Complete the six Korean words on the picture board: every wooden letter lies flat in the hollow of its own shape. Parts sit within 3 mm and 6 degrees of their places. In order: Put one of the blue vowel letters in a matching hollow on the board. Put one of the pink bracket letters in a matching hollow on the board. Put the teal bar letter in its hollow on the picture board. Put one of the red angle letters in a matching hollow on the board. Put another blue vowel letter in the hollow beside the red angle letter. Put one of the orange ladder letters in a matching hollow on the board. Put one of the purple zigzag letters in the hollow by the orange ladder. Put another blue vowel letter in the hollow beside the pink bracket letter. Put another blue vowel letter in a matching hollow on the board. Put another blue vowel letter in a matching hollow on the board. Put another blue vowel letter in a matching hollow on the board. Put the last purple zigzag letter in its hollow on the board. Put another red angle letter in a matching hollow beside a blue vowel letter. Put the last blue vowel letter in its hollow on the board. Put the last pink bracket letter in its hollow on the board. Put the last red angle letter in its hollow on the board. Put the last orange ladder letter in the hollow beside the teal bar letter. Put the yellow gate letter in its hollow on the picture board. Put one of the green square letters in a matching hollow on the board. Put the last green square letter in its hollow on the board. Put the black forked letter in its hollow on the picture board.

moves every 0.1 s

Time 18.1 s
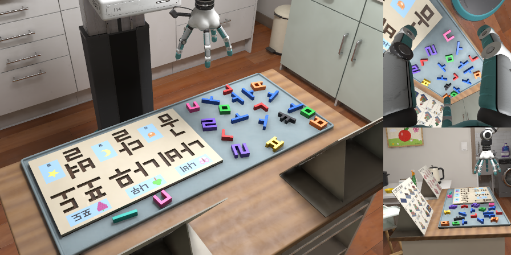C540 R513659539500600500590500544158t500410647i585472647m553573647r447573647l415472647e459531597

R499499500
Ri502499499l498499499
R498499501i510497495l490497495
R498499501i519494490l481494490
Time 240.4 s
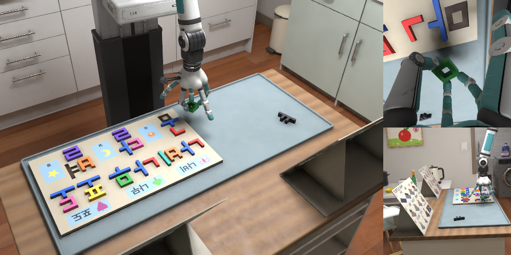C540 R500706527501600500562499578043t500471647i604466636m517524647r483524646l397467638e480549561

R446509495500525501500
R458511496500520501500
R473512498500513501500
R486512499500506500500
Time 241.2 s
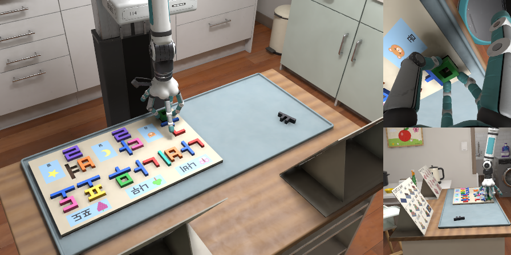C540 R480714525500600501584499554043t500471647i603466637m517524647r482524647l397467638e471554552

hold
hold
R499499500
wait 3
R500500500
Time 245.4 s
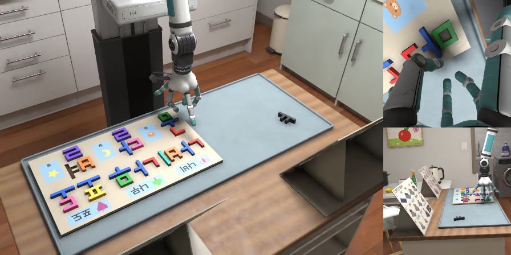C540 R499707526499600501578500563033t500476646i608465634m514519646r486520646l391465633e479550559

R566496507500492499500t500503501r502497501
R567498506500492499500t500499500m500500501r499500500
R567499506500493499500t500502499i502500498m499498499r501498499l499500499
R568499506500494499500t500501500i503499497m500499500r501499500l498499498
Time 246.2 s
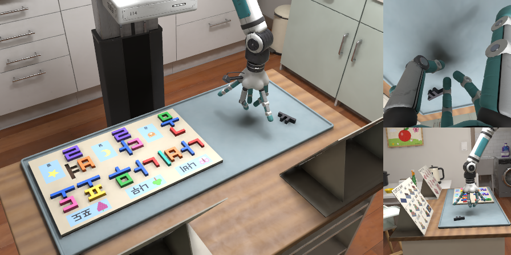C540 R560708530499600500566500575025t500479645i608465634m512516646r488517646l393465635e508564569

R564506506t500501500
R559507505500499499500i497501502
R546507504i496501503
R531506503i497501503
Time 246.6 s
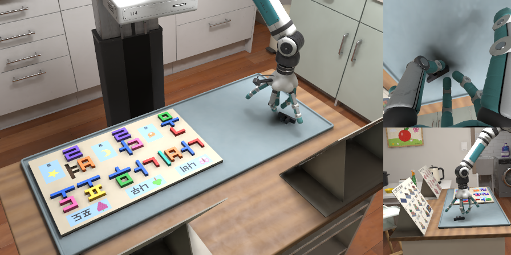C540 R584711532499600500565500576024t500480646i605466636m511515645r488517645l392465634e519578572

R517504501t500498501i507498494m502502501r500501501l496499496
R506502500
Rt500499501i507498494
hold
R499499501
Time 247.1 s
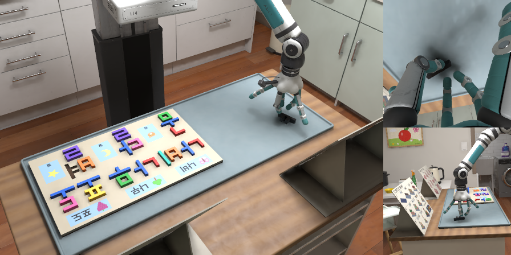C540 R587713532500600500565500576027t500479647i613463629m513517646r488518646l392465634e521583572

hold
hold
hold
R498504500t500504500m498498501r501498501l495498495
R498510500t500505500m497497501r502496501
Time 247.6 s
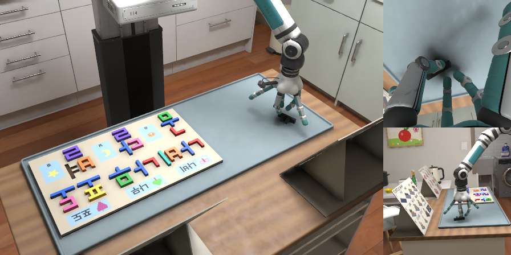C540 R587714532500600500565500576026t500480647i613463629m512517647r488517647l392465633e521583572

R498512500t500506500m497496500r503496500
R499511500t500505500m496495500r504495500
R499507500t500505500m496495500r504495500
Rt500506500m497495500r503495500
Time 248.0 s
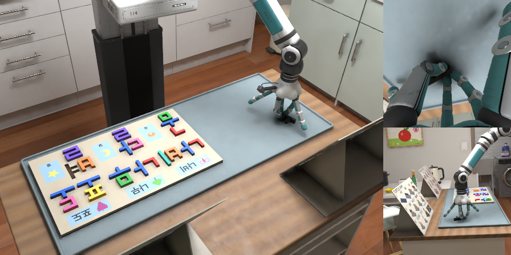C540 R587719532500600500565500576011t500487647i613463629m508512648r492512648l390464632e522587571

Rt500506500m496494499r504494499l497499497
Rt500502498m498497498r502497498
Rt500503497i496501504m498496497r502496497l499500499
Ri495502505l500501500
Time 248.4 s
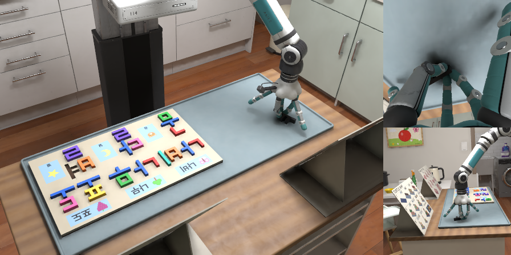C540 R587719532500600500565500576009t500487647i612464630m507510647r493510647l391465633e522587571

R499495501m498497498r502498498l501500501
R498489501
R497482500500501500500
R496477498500502500500
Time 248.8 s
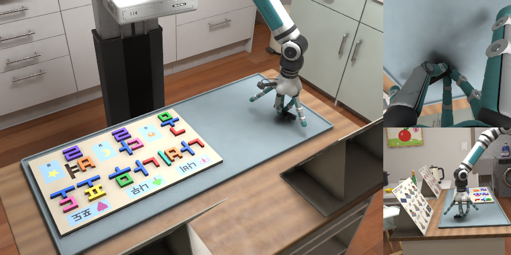C540 R586713532500600500566500575009t500488647i608465634m507510647r493511647l392465634e521584572

R488476495500506500500
R477476490500511500500
R463481483500519500500
R452487477500526500500t500504498i499500500r501497499l501501501
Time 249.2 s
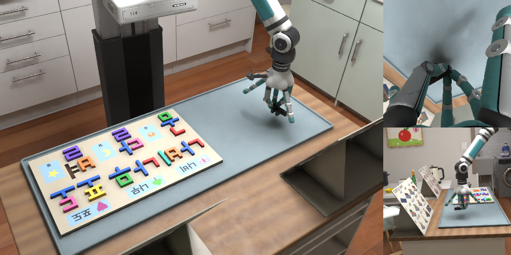C540 R574705526500600500581500559009t500488647i608465634m507510647r493511647l392465634e515573570

R443493473500531500500
R439497472500533500500
R438499472500534500500i497501503
R438499471500535501500
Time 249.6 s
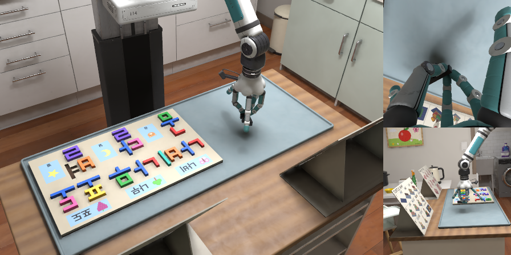C540 R548704514501600500599499512009t500488647i606466635m507510647r492510647l393465635e503564563

R438499471500536501500
R438499471500536500500i501499499m499497499
R437499472500536500500
R437499472500537501500
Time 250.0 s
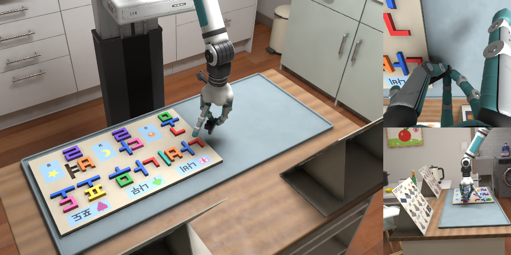C540 R524704503501600500593499464009t500488647i605466636m507510648r492510647l393465635e489560555

R438499471500537501500
R439499471500536500500
R438499471500536500500
R438499471500537501500
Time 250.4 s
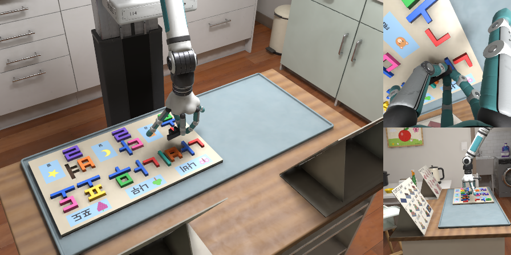C540 R493704489501600500553500415009t500488647i605465636m507510648r492510647l393465635e474560548

R438500471500537501500
R438499472500536501500
R438499471500536500500
R438499471499535500500
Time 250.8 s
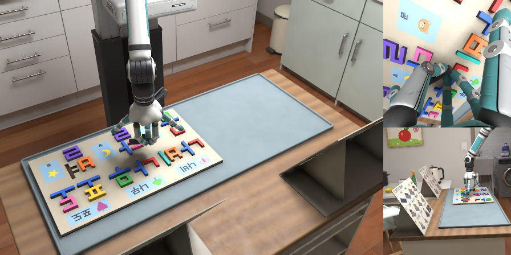C540 R466704476501600501500501400009t500488647i605465636m507510648r492510647l393465635e460563543

R438499472499535501500
R439499472500535501500
R439500471500534501500
R439501472500533501500
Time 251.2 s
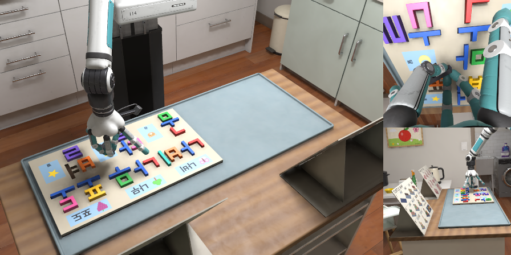C540 R438704464501600500450501414009t500488647i605465636m507510648r492510647l393465635e445570538

R442504473499532500500
R446508475499529500500
R455511480500523501500
R467513485500517501500
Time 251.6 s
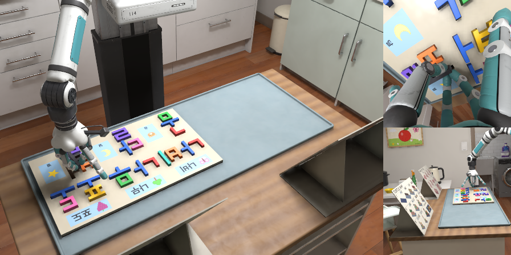C540 R416708454501600501420501440009t500488647i605465636m507510648r492510647l393465635e433583534

R481514492499510501500
R492512497499505500500
R498508500
R500505501
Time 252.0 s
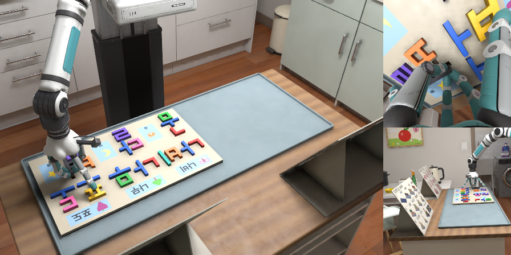C540 R413713452501600500415501447009t500488647i605465636m507510648r492510647l393465635e430590532

R501502501
hold
hold
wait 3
R501498502
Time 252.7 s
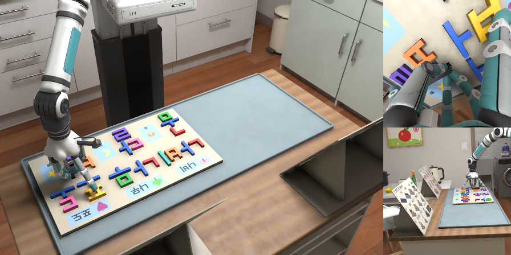C540 R413714452501600500416501446009t500488647i605465636m507510648r492510647l393465635e430590532

hold
hold
hold
R501500502
R501501502500499500500
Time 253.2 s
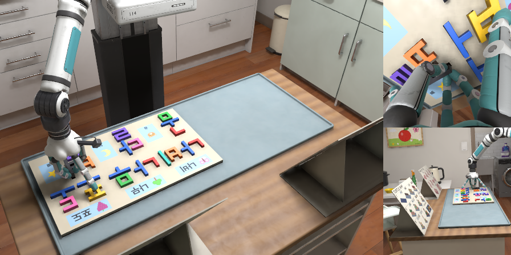C540 R413714452501600500416501446009t500488647i605465636m507510648r492510647l393465635e431590532

R501503502
R501504501
R500504501
R500503501
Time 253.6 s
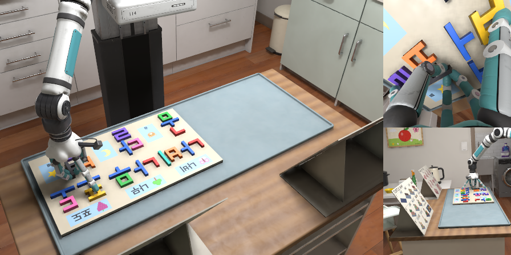C540 R413716452501600500416501446009t500488647i605465636m507510648r492510647l393465635e431591532

hold
hold
R500501501m500498499r501499499
Rt500501500i501500500m500499500r500499500
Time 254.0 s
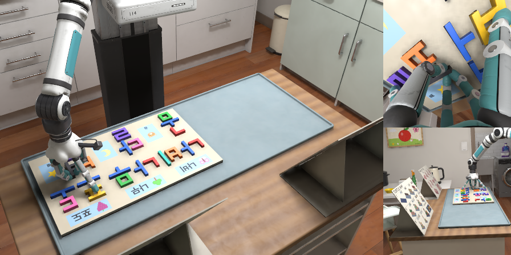C540 R413716452501600500416500446009t500488647i605465636m507510647r492510647l393465635e430592532

Rt500499500m500501500r500501500
Rm501501500
Rt500499500i500500501m501501500r499501500
Rt500498500i498500502m501502500r499502500
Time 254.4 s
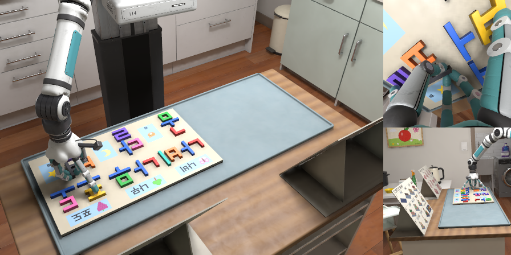C540 R413717452501600500416501446010t500487647i606465636m507510647r492510647l393465635e430592532

R501498502t500496500i499500501m503503500r497504500
R501495502t500492500i502499498m506507500r495507500l498499498
R500488501t500490500i506499495m506508500r494508500l496499497
R500481501t500491500i505499496m506509500r494508500l495498496
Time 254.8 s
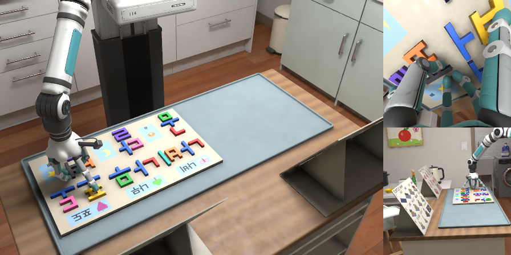C540 R413715452501600500416501446025t500479647i605465636m512516647r488516647l391465633e431590532

R500473501t500491500i504499497m506508500r494508500
R500468502t500490500i504499497m506509500r494508500l498499498
R500462501t500490500i504499496m507509500r494509500
R501461501t500492500m506508500r495508500l499500499
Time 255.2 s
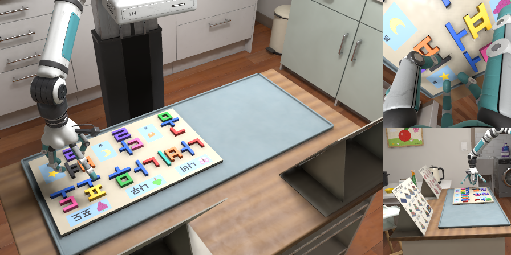C540 R413701452501600500416500446049t500467647i609464632m519526647r481526646l388463630e431581535

R501462501i504499496
R500465502i504499496
R500469501r499501500
R500475501
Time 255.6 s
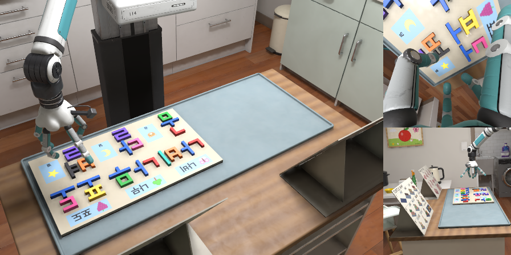C540 R413686452501600500416500446061t500462647i610465632m523531647r478531647l388464630e432572539

R500484501
R500491501
hold
hold
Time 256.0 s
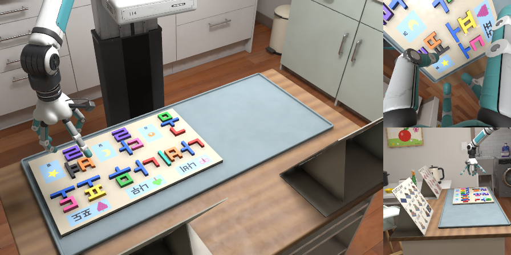C540 R413682452501600500416501446061t500462647i610465632m523531647r478531647l388464630e432570540

R501499502
hold
hold
hold
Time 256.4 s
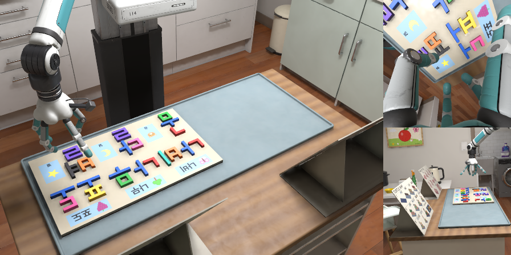C540 R413682452501600500416501446061t500462647i610465632m523531647r478531647l388464630e432570540

hold
hold
hold
hold
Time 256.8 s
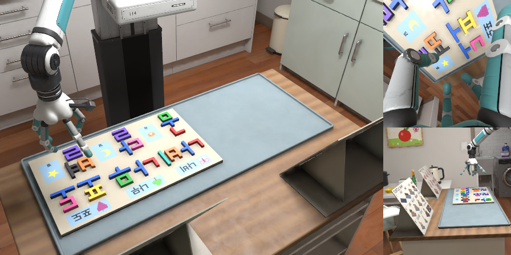C540 R413682452501600500416501446061t500462647i610465632m523531647r478531647l388464630e432570540

hold
hold
hold
hold
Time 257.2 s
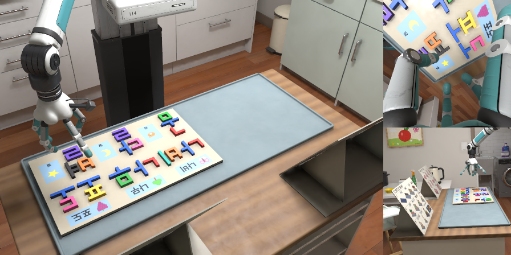C540 R413682452501600500416501446061t500462647i610465632m523531647r478531647l388464630e432570540

done
